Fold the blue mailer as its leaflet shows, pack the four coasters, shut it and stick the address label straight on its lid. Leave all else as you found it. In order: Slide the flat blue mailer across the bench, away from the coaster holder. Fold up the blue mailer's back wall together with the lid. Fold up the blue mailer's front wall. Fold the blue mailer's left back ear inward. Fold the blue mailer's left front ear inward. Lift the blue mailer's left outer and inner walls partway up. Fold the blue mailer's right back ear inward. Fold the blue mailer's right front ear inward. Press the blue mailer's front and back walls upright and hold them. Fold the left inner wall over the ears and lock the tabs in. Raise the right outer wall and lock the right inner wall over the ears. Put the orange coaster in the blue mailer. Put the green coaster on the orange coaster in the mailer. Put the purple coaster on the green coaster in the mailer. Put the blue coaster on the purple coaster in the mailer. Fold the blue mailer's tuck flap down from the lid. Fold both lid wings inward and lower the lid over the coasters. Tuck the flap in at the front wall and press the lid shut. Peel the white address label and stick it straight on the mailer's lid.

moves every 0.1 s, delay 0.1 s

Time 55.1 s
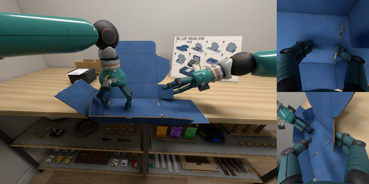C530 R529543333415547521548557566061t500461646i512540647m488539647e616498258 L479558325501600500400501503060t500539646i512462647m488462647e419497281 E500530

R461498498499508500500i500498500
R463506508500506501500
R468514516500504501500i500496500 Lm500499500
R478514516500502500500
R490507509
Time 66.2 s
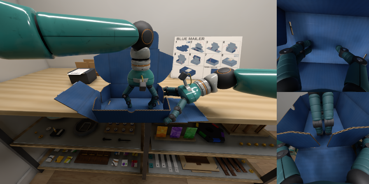C529 R524557324412547501503503600126t500410635i512597633m488589637e606512259 L503558326500600500400500501065t500544645i512462646m488461646e441497284 E500530

Rt500506504i500495503m500496502
Rt500507504i500494503m500495502
Rt500507504m500495503
Rt500507504i500494503m500494503
Rt500508504i500495503m500492504
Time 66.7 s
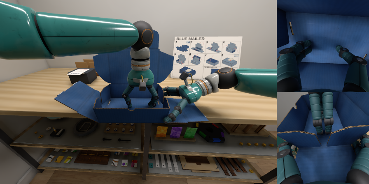C529 R524557324412547501503503600126t500414638i512592635m488586638e607512258 L503558326501600501400501501065t500544645i512462646m488461646e441497284 E500530

Rt500509505i500494504m500490505
Rt500510505i500494503m500489505
Rt500510505i500494503m500488506
Rt500510505i500493503m500486506
Rt500511505m500485507
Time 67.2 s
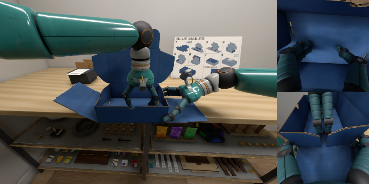C529 R525556325412547501503503600126t500418640i512588637m488583640e607512259 L503558326501600501400501501065t500544645i512462646m488462646e441497284 E500530

R500502500t500511505i500494503m500484507
Rt500512505m500482507
Rt500513505i500494503m500481507
Rt500514506i500493504m500479508
Rt500514506m500478508
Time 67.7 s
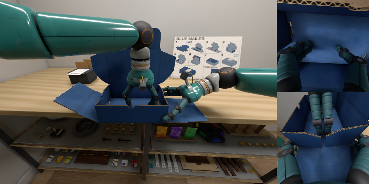C529 R525556325412547501503503600126t500419641i512585638m488583641e607512258 L503558326501600501400501501065t500544645i512462646m488462646e441497284 E500530

Rm500477508
Rt500515506m500476508
hold
L498499499m500498500
R500503501i500496502m500475509 L497479497t500499500i500496500m500497500
L495459498501501499500t500501500i500497500m500497500
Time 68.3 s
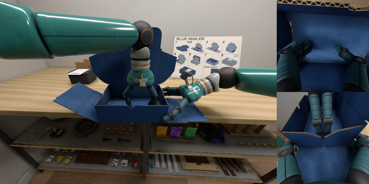C530 R525556325412547501503503600126t500419641i512584640m488582641e607511258 L502557325501600500400501501065t500542646i512460647m488460647e439496285 E500530

L494450500504500500500i500497500m500497500
Ri500497501m500474508 L493452503508500500500
Rt500517506i500497501m500472508 L493454507512500500500i500499500e484475504
L492455510515500501500
L491455511517499501500
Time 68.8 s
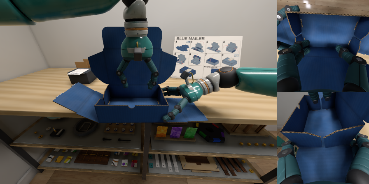C530 R525556325412547501503503600126t500418641i512582640m488581642e607511258 L499530327501599515400501501069t500544645i512457647m488457647e431483287 E500530

Ri500499501m500471509 L492459515516499501500
L494466524512500501500
L497479535508500500500
L499494544
L500506544
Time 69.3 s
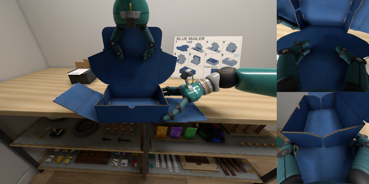C530 R525556325412547502503503600126t500418641i512584639m488581642e607511258 L496513343500593537400500501069t500544645i512457647m488457647e431474288 E500530

L500511539
L500514533
Rt500517507 L500517528
L500515521
hold
